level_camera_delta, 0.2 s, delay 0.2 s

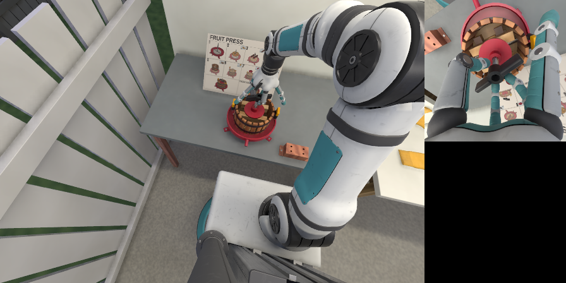R 206 612 502, 0 100 0, 2 0 100, 41, tips 0 -29 146, 102 -33 139, 17 23 146, -16 23 146, -101 -33 139. Base. Camera 843, 0 91 42, 100 0 0

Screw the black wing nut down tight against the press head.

R497494500515500500507t500496500i508498493m502504501r497502500l489496492 B500500500
